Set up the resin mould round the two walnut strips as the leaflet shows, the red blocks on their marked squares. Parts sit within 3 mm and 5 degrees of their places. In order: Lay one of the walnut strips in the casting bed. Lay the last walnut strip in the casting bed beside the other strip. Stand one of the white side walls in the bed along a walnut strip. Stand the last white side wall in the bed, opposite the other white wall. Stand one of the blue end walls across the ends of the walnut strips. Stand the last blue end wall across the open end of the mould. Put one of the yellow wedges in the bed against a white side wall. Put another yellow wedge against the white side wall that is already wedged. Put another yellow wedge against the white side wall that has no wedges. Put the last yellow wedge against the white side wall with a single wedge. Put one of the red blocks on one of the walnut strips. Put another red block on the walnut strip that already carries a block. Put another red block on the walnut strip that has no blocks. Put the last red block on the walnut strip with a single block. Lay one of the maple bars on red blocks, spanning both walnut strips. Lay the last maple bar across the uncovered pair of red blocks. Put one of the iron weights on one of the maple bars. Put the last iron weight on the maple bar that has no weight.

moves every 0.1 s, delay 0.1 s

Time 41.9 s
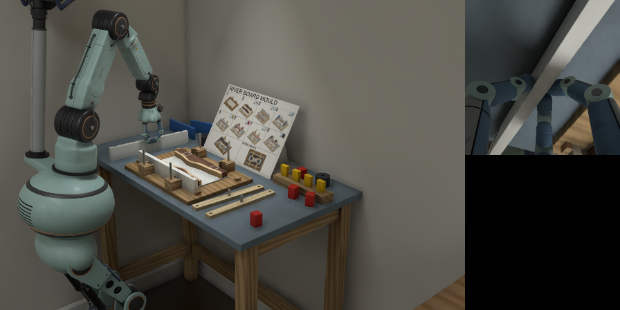C522 R411727835500600500558500418009t500482645i506508641m494508641e388597786

Ri480484483m520484483
R500499500t500526485
hold
hold
hold
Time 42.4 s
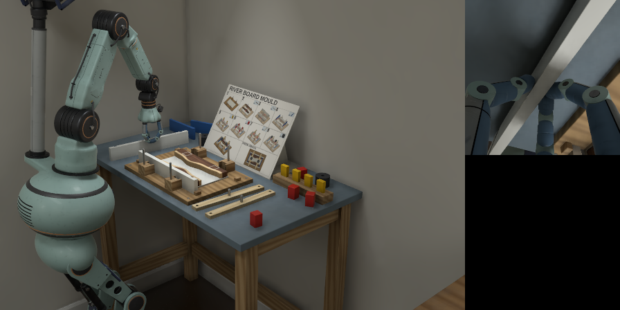C522 R411727836500600500558500418009t500482645i505508641m494508641e388597786

hold
hold
R500499501
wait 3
R500491499
R500482499
R503471497
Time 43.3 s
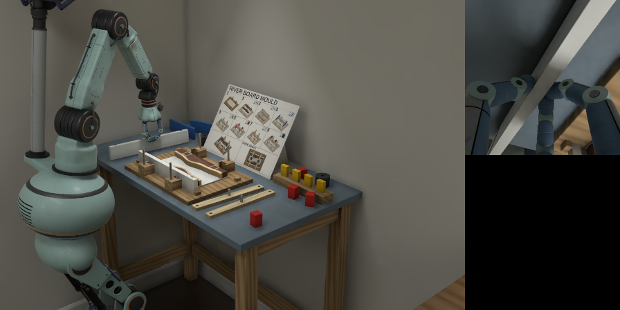C522 R411723835500600500558500418009t500482645i505508641m494508641e386595784

R508463494500499500500
R517463487500494500500
R525468480500486501500
R532476475500477501500
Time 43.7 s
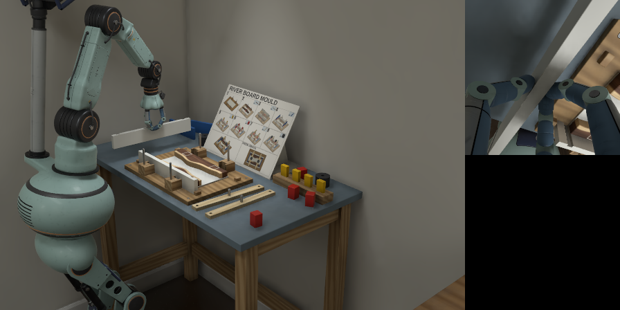C522 R417709830500600501566501425009t500482645i505508641m494508641e384590773

R536482472500469500500
R537488471500465500500
R538492470500463500500
R538495470500463500500
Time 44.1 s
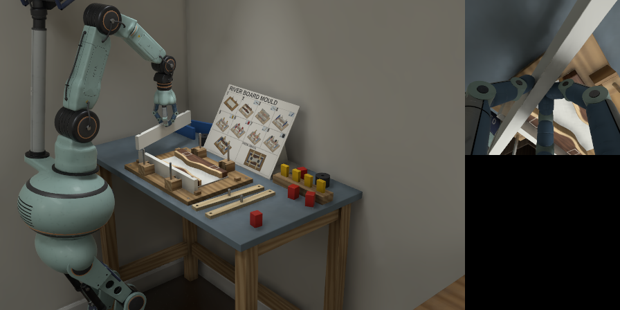C522 R433703818499600501594502465009t500482645i505508641m494508641e386589767

R538495471499464500500
R538496471499464500500
R538496471500464500500
R538497470500464500500
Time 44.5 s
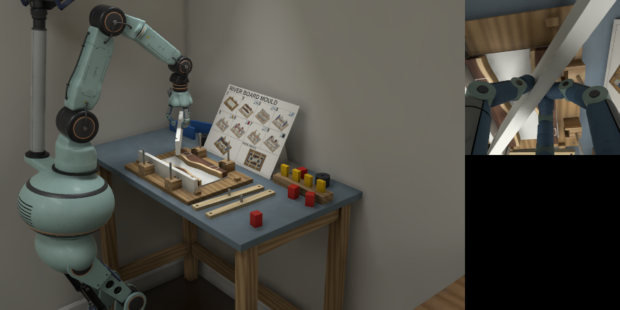C522 R450701805498600500598502518009t500482645i505508641m494508641e391590766

R538498470499464500500
R539502469499468500500
R539508470499475500500
R531515476500485499500
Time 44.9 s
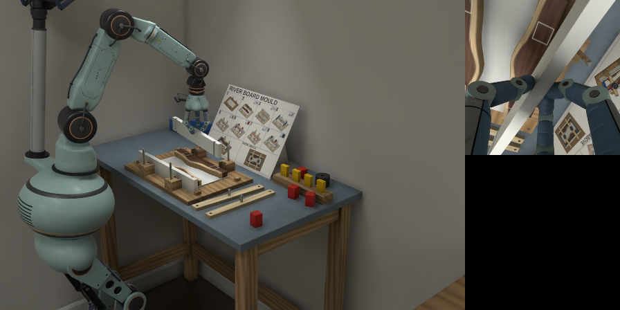C522 R467702792497600498580503560009t500482645i505508641m494508641e400594765

R520520485500494499500
R509518493
R502512498
R500507500
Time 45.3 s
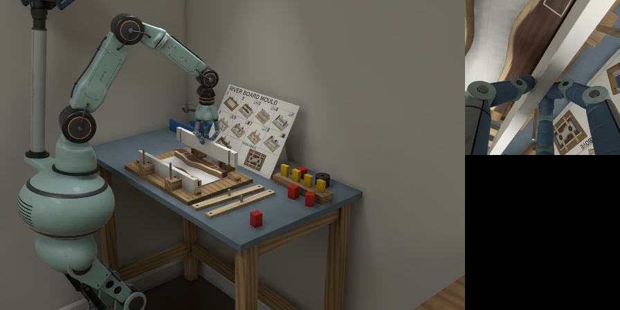C522 R472710787498600498577503564009t500482645i505508641m494508641e407597765

R500503501
hold
hold
R499499500
hold
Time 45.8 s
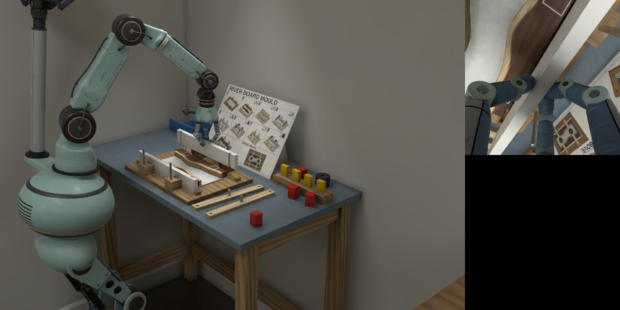C522 R472711787498600498577503564009t500482645i505508641m494508641e407597766

hold
hold
R500500500
R500503500
R500505500
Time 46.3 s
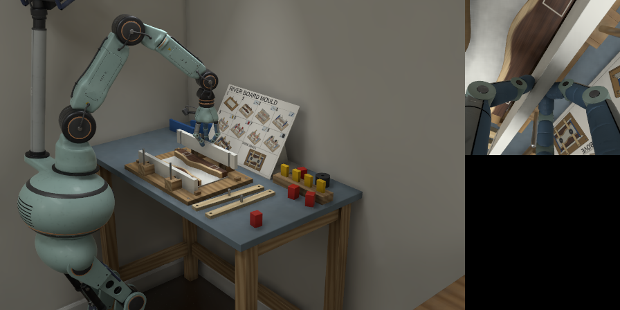C522 R472712787498600498577503564009t500482645i505508641m494508641e407598766

R500505500
R500504501
R501504501
R502505501
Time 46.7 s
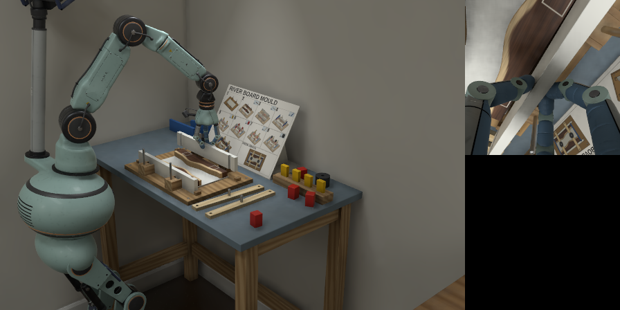C522 R472714788498600498577503564009t500482645i505508641m494508641e408599766

R501505501500500501500
R501504500501500501500
R501504499502500501500
R500505499502500501500
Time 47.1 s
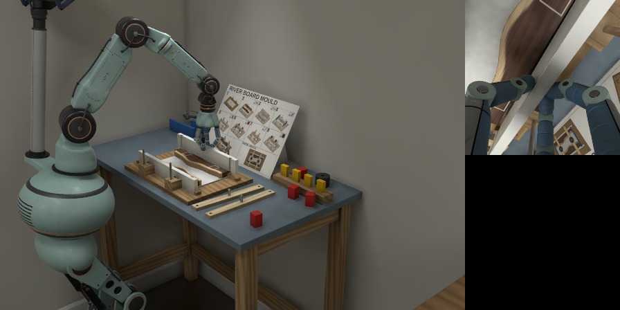C522 R473716788497600500577503564009t500482645i505508641m495508641e410600766

R500505500
R500505500
R500504500
R501504499
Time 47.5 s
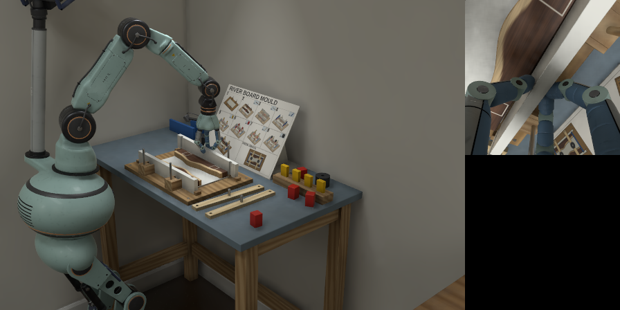C522 R473719788496600501577503564009t500482645i505508641m495508641e412601767

R501504499
R500504500
R499504500499500500500
R499505501498500499500
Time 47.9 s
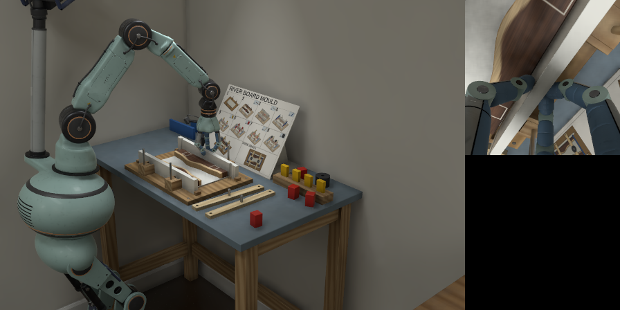C522 R473721788496600500577503564009t500482645i505508641m495508641e413602767

R498505501
R498502501499500499500
hold
hold
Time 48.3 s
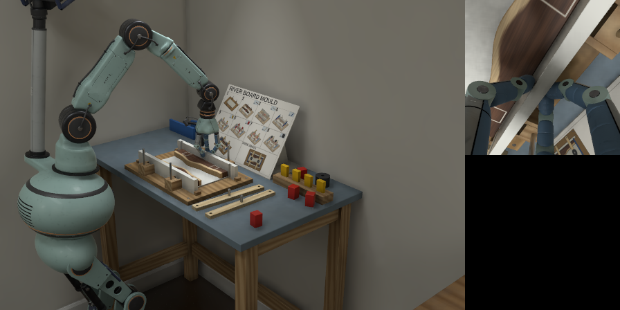C522 R472722788498600498577503564009t500482645i505508641m495508641e413602768

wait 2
R500501500t500515493i488490492m511490492
Rt500501499i499499499m501499499
Rt500498500i502501500m498501500
R500500499t500496500i503502500m497502500
R500493499t500491500i510505502m490505502
R500482500t500480500i522509504m479509504
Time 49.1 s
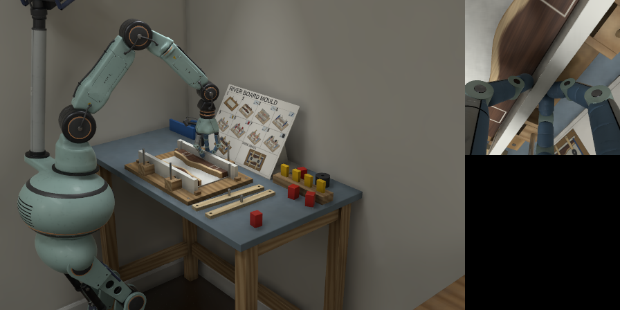C522 R472722788497600498577503564016t500478646i508510642m492510641e412601768

R499470503t500486501i521508504m479508504
R498463507i515505503m485505503
R495465515i508502501m492502501
R492470525m496501501
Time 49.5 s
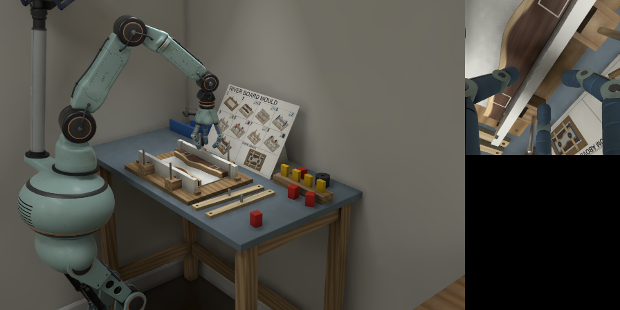C522 R472709790498600498577503564055t500463646i529518646m471518646e405597766

R488480536
R486490545500499500500
R484499552
R483506556
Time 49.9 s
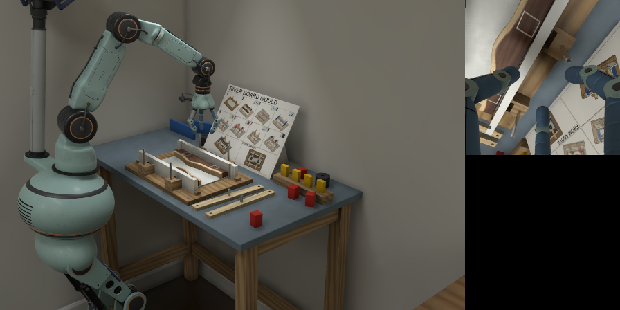C522 R466702807498600498576503564058t500463647i532519646m468519647e402597772

R482511557501500500500
R481513557501499499500
R481513557
R482514558
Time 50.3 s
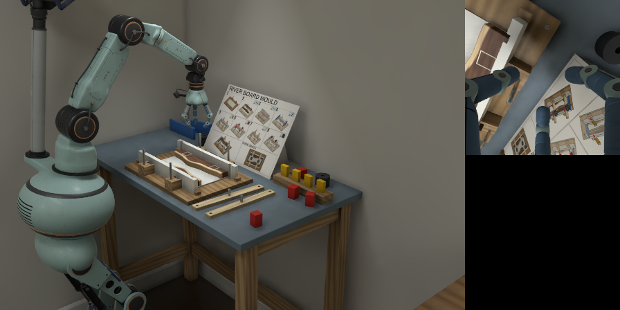C522 R459706831499600498576502565058t500463647i532519646m468519647e403603783

R483514557502500500500
R482513556502499500500
R481513556
R482513557
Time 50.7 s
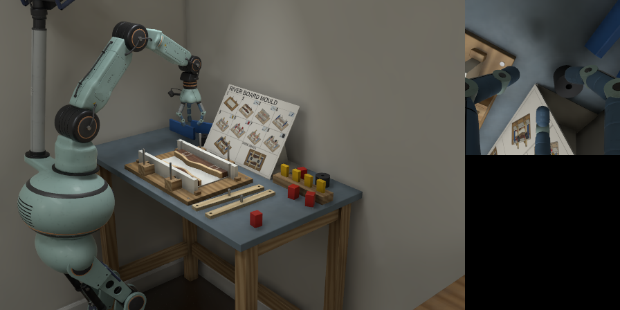C522 R451712856499600499575502566058t500463647i532519646m468519647e403613797

R483513555501500499500
R484513552
R487510542
R490508533501499500500
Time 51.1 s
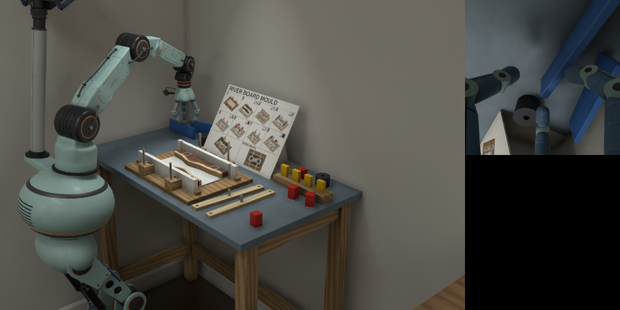C522 R444717879500600499575501566058t500463647i532519646m468519647e402626811

R493505522
R496503513
R498501506
R499501503
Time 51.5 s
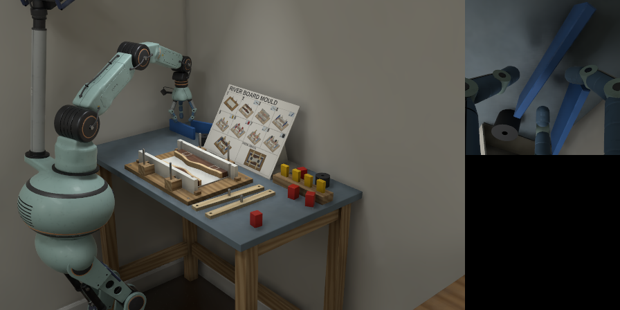C522 R441719888500600499575501566058t500463647i532519646m468519647e402632815

hold
hold
hold
hold
R501504500t500506500i496497500m505497500
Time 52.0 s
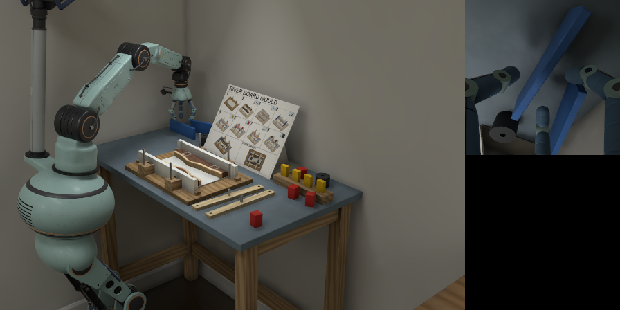C522 R441719888500600500575500566058t500463647i532519646m468519647e402632815

R502508501t500512500i490494500m510494500
R502512501t500512500m510494500
R501514501t500512500i490494500m510493500
R500512501t500512500i490494500m511493500
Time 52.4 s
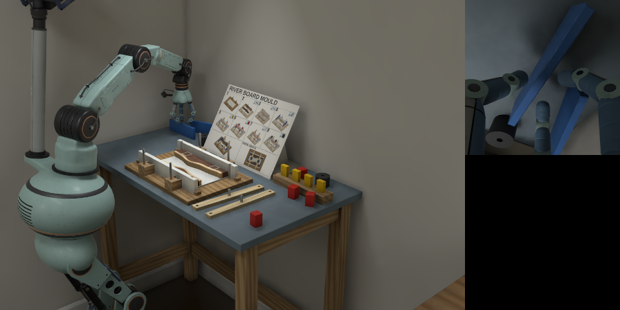C522 R441724888500600500575500566034t500476647i522513646m478513647e402635816

R500509500t500512500i490494500m511494500
R500505500t500505500i490495500m505497500
Rt500500499i495498500m501499500
Rt500503499i499499499m502498499
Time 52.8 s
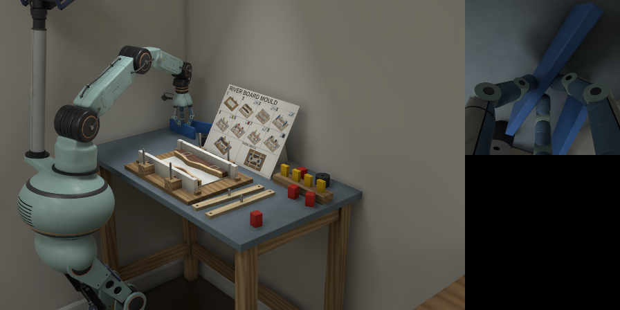C522 R441726889500600500575500566017t500483647i513509647m486509647e402636816

Rt500514494i489492492m515490491
Rt500524487i477485482m527484480
Rt500530481i470480474m532480472
Ri474482477m526481476
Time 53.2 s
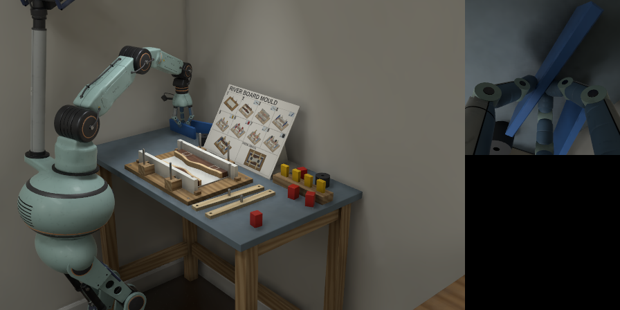C522 R441726889500600500575500566006t500486646i507508643m496508643e403636817

Rm524481477
R500498500t500528482
R500492498
R499485494
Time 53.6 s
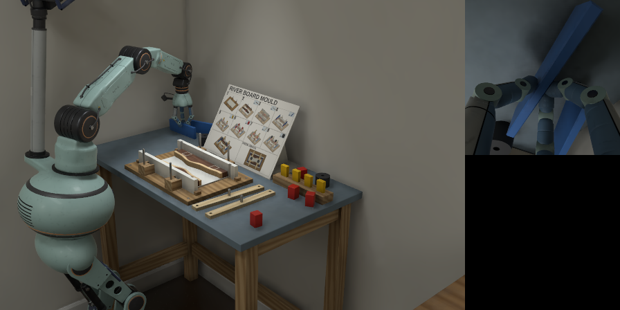C522 R441725888500600500575500566006t500486646i506508643m496508643e402635816

R497480481
R495478467500498500500
R493478454500490500500
R492480446499480501500
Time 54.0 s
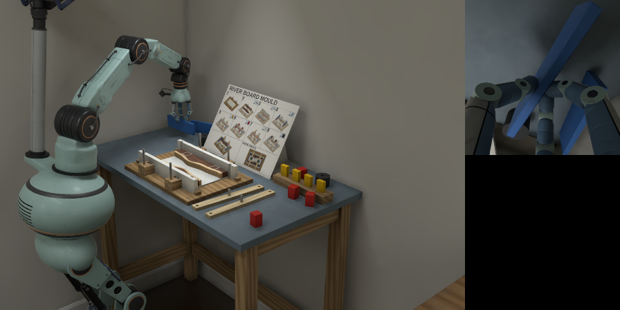C522 R439717875500600500570500571006t500486646i506508643m496508643e400619806

R492484445498472501500
R492487448498467501500
R492489450498464501500
R492489449498463501500
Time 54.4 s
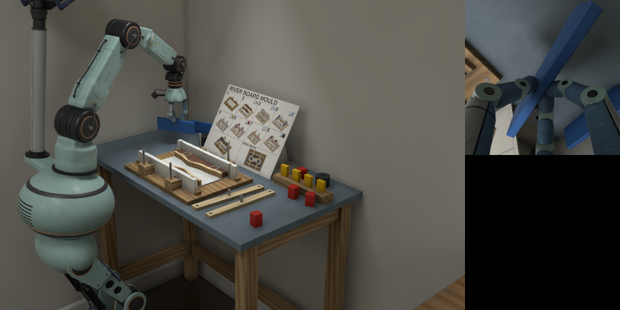C522 R436711852500600499531501595006t500486646i506508643m496508643e396603791

R493488449497464501500
R493488450497464500500
R492489450497464500500
R492490450498464500500
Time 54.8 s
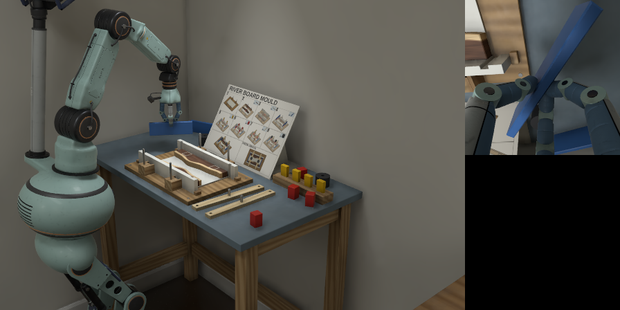C522 R432706830501600496478504597006t500486646i506508643m496508643e389593777

R492491448498466500500
R493492448498470500500
R493496454498479500500
R495501464498490500500
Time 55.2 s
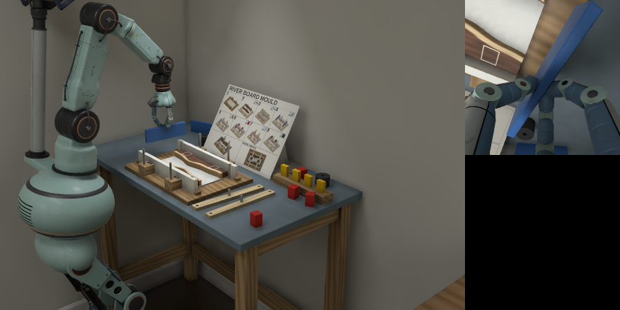C522 R429703809503600495439506579006t500486646i506508643m496508643e381586762

R497505479
R499507490499499500500
R500506497
R500503500
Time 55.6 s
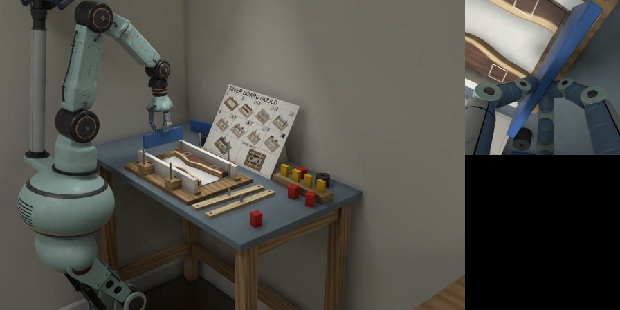C522 R428706802504600494437507577006t500486646i506508643m496508643e379586761

hold
R500500500
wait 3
R500502500501500500500
R501504500502501501500
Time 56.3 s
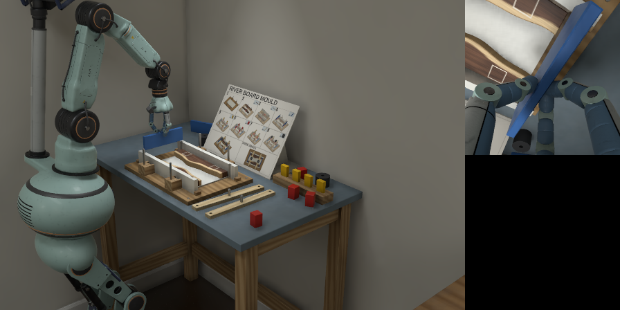C522 R428706802504600494437507577006t500486646i506508643m496508643e380586761

R501505499
R500505500
R500506500
R500506500
